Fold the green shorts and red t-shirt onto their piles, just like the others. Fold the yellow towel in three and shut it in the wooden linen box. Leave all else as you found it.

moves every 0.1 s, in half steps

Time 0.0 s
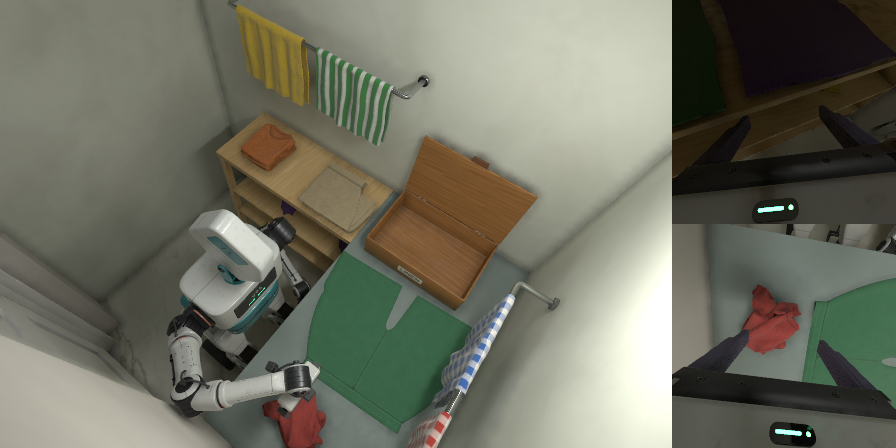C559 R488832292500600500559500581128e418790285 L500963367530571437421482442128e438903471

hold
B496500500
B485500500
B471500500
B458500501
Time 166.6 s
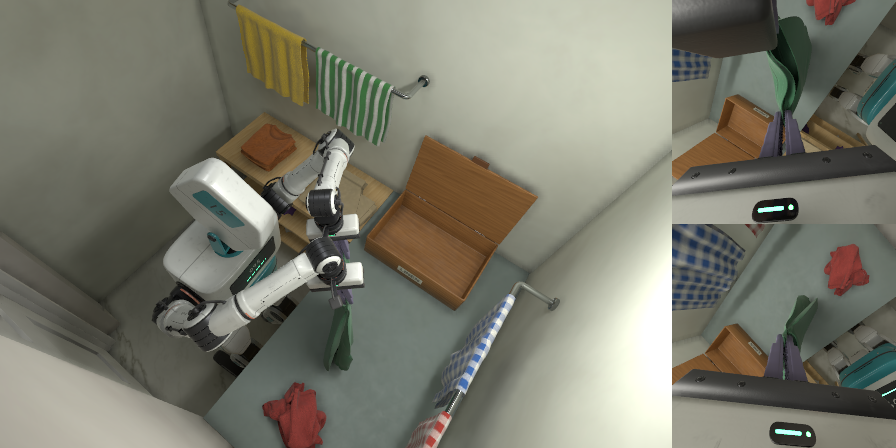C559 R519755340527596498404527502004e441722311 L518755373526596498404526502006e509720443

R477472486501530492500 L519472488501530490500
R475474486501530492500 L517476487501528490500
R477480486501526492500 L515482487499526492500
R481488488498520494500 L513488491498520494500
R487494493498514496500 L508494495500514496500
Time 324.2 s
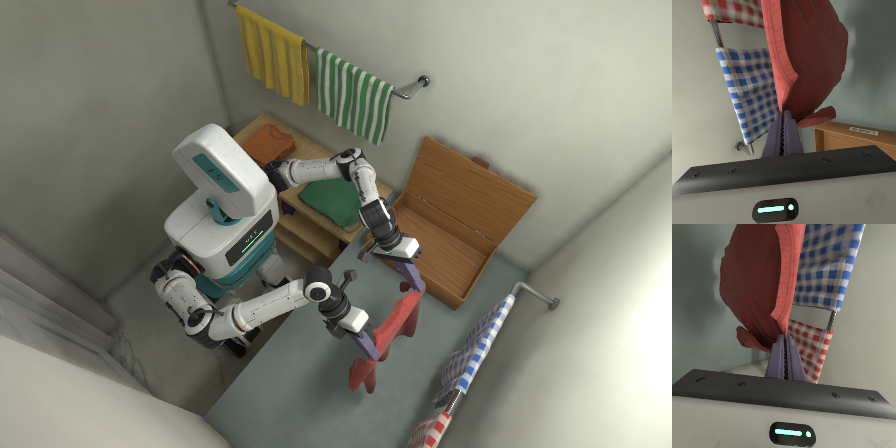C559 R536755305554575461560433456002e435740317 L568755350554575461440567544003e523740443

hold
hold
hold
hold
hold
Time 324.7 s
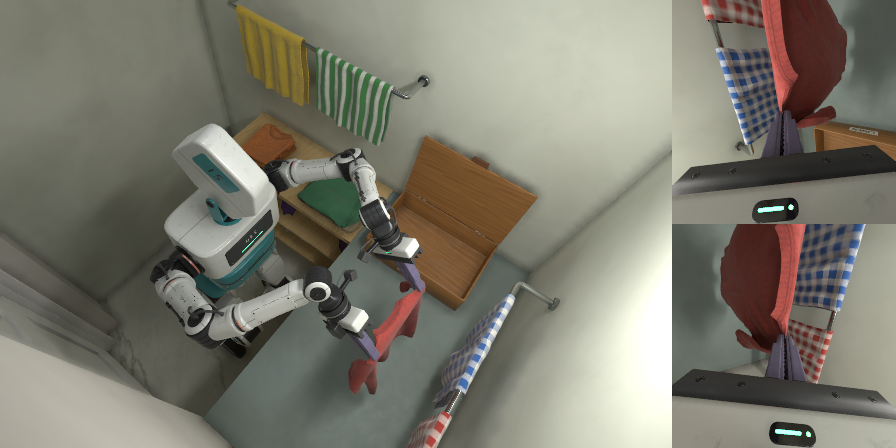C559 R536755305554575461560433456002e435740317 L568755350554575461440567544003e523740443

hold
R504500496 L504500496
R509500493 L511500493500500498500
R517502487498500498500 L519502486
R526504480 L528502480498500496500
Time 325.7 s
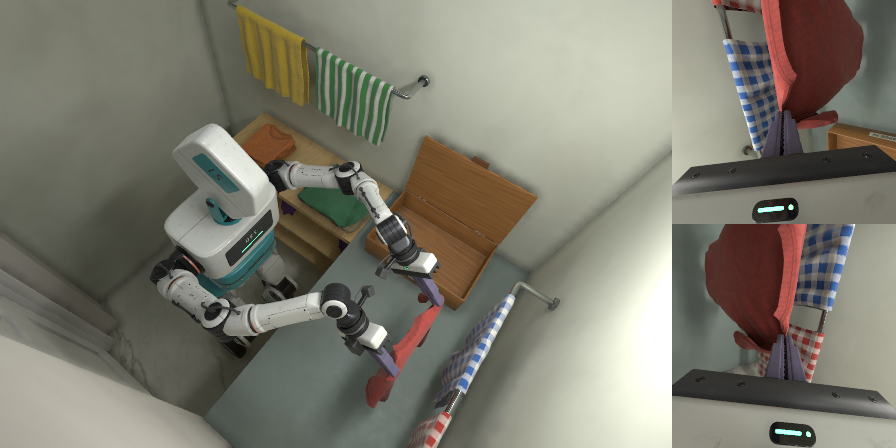C559 R549759295557570458557429458002e443745322 L583758340558570458444571542003e522744432

R536532471493500491500 L538532473493500491500
R523542484495500492500 L525544484495500492500e519520514
R508554495 L510554495497500494500
R494558503 L496556504498500500500
R485556509502500502500 L487558511502500504500
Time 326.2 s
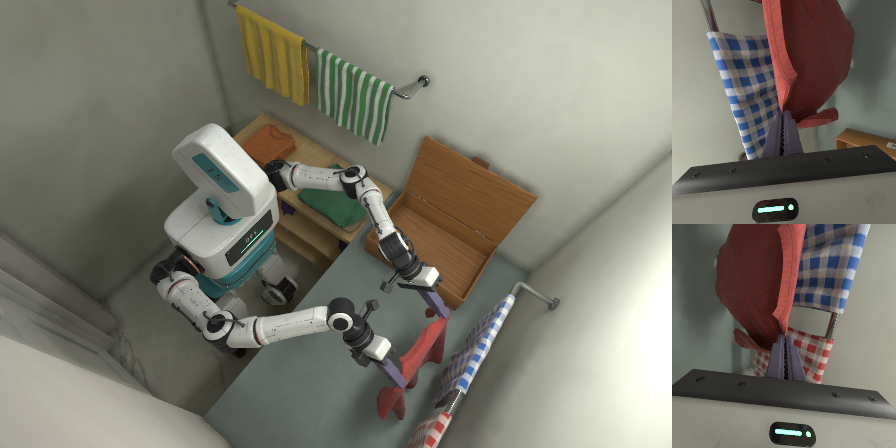C559 R554771291561566455553424461002e442751316 L588771337561565456447576539003e527751435

R481558512503500506500 L483556515504500504500
R477556516505500506500 L478556518505500506500
R472554520507500509500 L474554522507500509500
R470550522507500511500 L470552524507500511500
R466548525507500511500 L466548525507500511500e508506521
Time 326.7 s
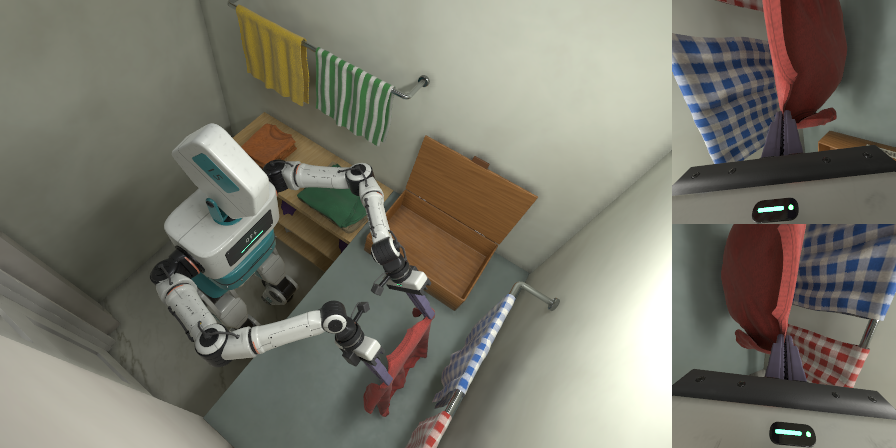C559 R548785295557571458557429458002e438756309 L582785341558570459443571542003e531755442

R464546527507500511500 L464544527507500511500e506502521
R462544527507500511500 L462542527507500511500e506504521
R462542529509500511500 L462542529509500511500
R462542529507500511500 L464542529507500511500
R462540529507500509500 L462542529507500509500
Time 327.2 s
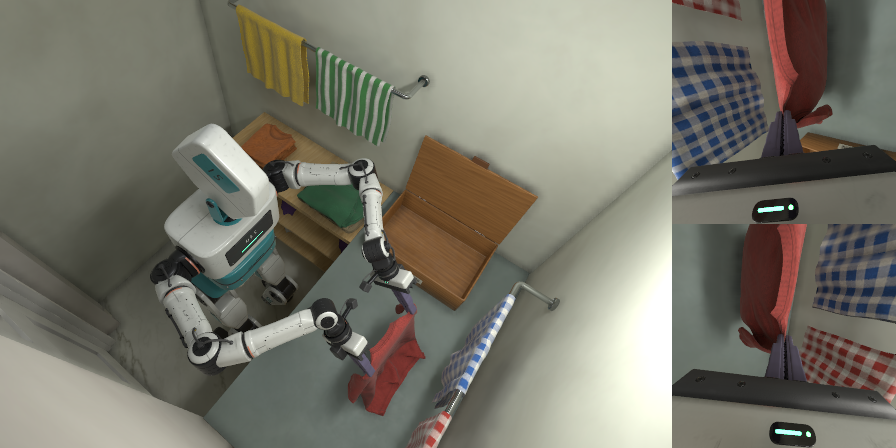C559 R537798304550579464564438454002e433759305 L571798349550579464437562547003e533757448

R460542529507500509500 L461540531507500509500
R460540529507500511500 L459540531507500511500
R462540529507500511500 L460542529509500511500
R462542529509500511500 L462544529509500511500
R460544529509500513500 L462542529509500513500e503504512
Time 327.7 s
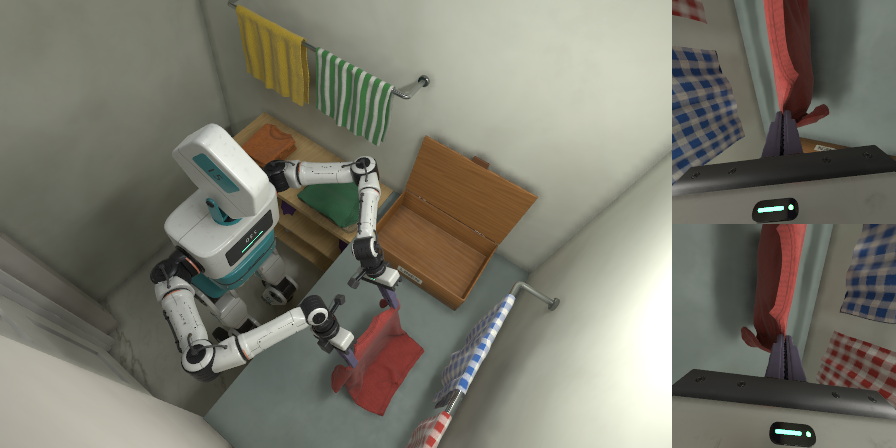C559 R526810311543585469569447450002e429762301 L560810357543585469432553551003e535760453

R459544531509500515500 L462542529509500513500
R462542529509500513500 L461542531509500513500
R462542529509500513500e494504496 L461544531511500513500
R460542529509500513500 L460542529511500513500
R459540531509500513500 L462540529509498513500
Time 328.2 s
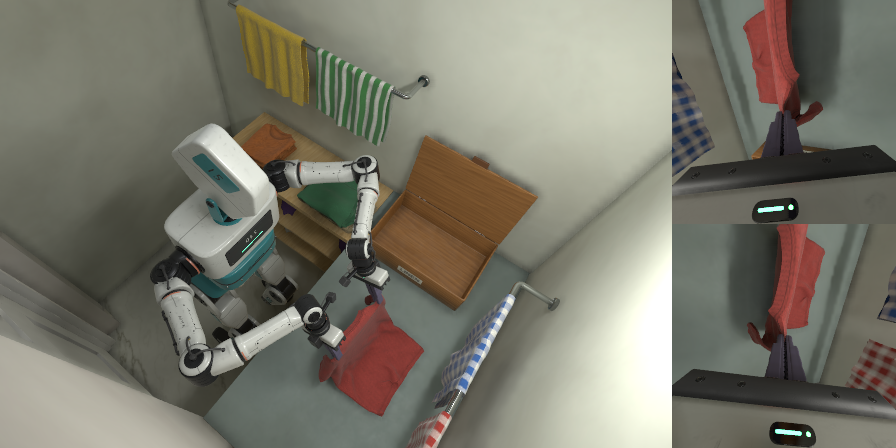C559 R516820319533591476574459447002e427764299 L550820365533591476427541554003e536763456

R459540531511500513500 L459540531509500513500
R460540529511500513500 L459542531511500513500
R460538529509500513500 L461540531511500513500
R462536529507500513500 L462536529509500511500e502506506
R468530525507500511500 L468530525507500511500
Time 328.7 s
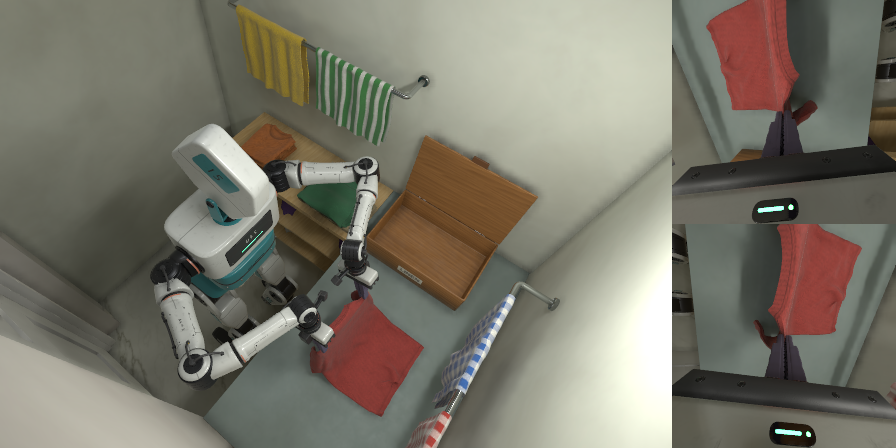C559 R504832328522596484578473444002e426769297 L538833374522596485422527557003e537766458

R472526520507502509500 L474524520505500508500
R481518512505500506500 L481518512505500506500
R489510507 L489510507
L496504504
R498500502500500502500
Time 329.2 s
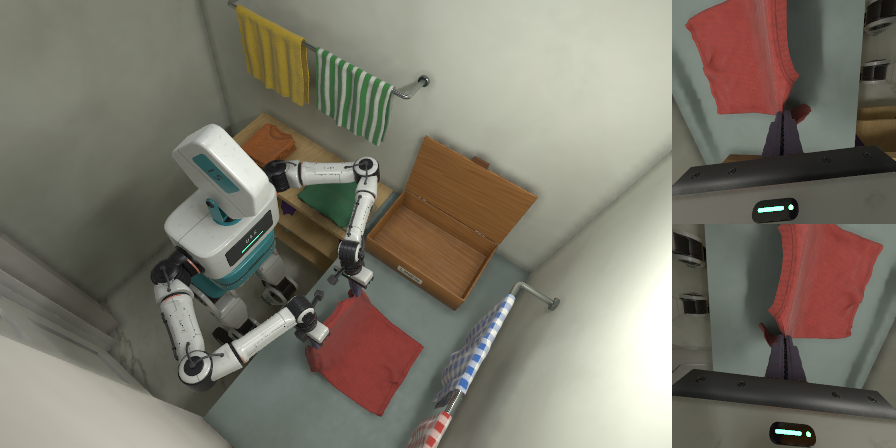C559 R499837331517598488579479443002e426771297 L534837377518598488421521558003e537768459

hold
hold
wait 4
R500500500500498502500
R500502500500496504500 L498500500
R500502500499490508500 L498500500502500502500
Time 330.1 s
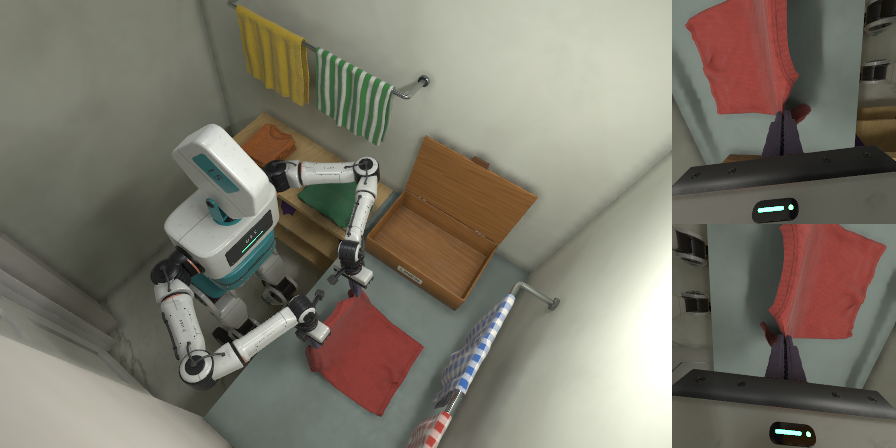C559 R499837331516598488580480444002e426771297 L534837377517598488421521558003e537768459

R498502502497484512500 L498502502
R498502504497478516500 L498502502502500502500
R498502504495474518500 L498502502502500504500
R498502502495472518500 L498500502502500504500
R498502502495472518500 L498502502504500502500
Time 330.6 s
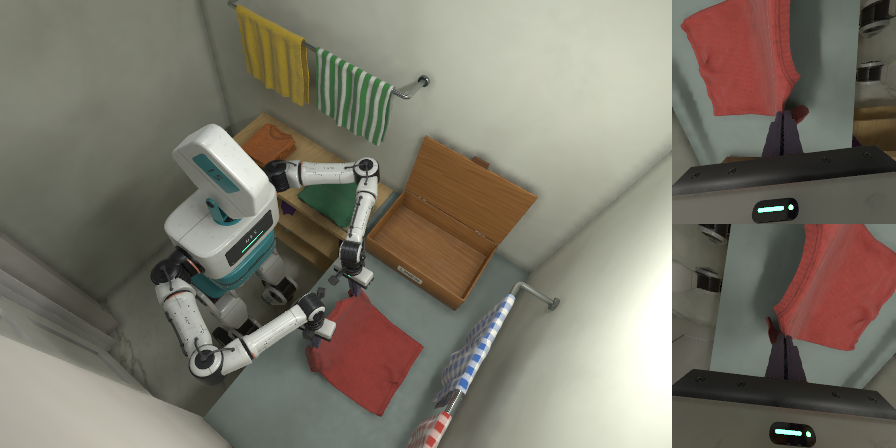C559 R499837332504599486592491463002e432770301 L533837377515598489421518558003e537768458

R498502502494472520500 L498502502504500502500
R498502502494472520500 L498502502502500504500
R500500502494472520500 L498500502502500504500
R500500502494472520500 L498500502
R498502502494472520500 L496502502502500502500
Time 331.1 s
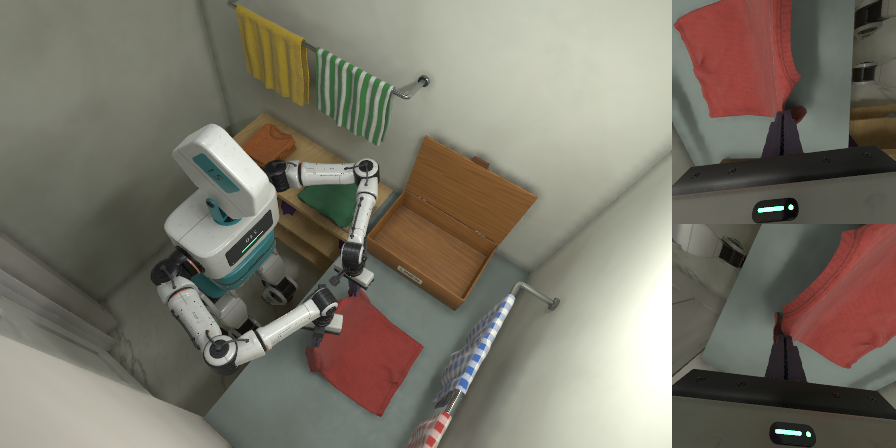C559 R498837332490598481599508489002e440769307 L532837378512599491420515559003e537768457

R498502502494472520500 L496502504504500504500
R498500500495472518500
R498500500497474518500e522484526 L498500502502500504500
R500500500497478516500e518476526
R500500500497482512500 L498502502502500502500
